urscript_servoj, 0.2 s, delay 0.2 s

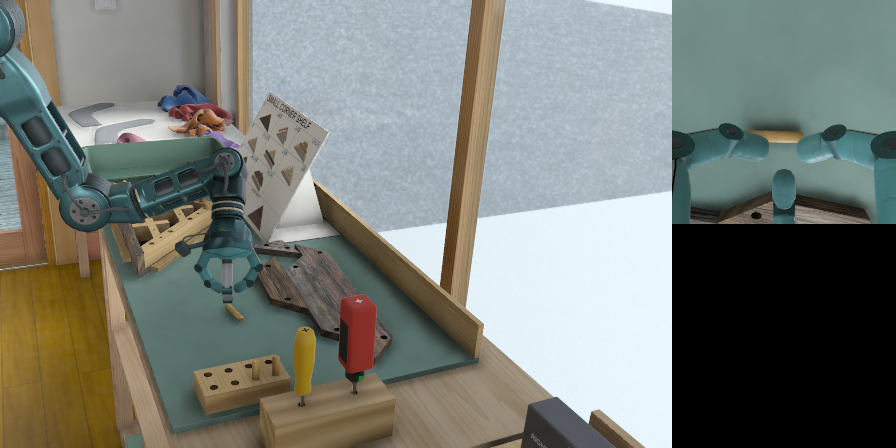R joints 13 17 94 -42 -109 -100, 437 -154 54, 0 0 -100, 32 95 0, 25, tips 0 -22 136, 17 10 136, -17 10 136. Torso joints 728. Base. Camera 99 -1331 725, 39 83 -39, 91 -41 4
servoj([0.2263, 0.2915, 1.6383, -0.7409, -1.9050, -1.7376])
rq_move(212)
set_thumb([0.000, -0.022, 0.136])
set_index([0.017, 0.010, 0.136])
set_middle([-0.017, 0.010, 0.136])
set_torso([0.728])
set_base([0.000, 0.000, 0.0000])

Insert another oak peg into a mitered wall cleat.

servoj([0.2265, 0.2890, 1.6142, -0.7358, -1.8907, -1.7122])
rq_move(211)
set_thumb([0.000, -0.021, 0.137])
set_index([0.018, 0.011, 0.137])
set_middle([-0.018, 0.011, 0.137])
set_base([0.000, 0.000, -0.0001])
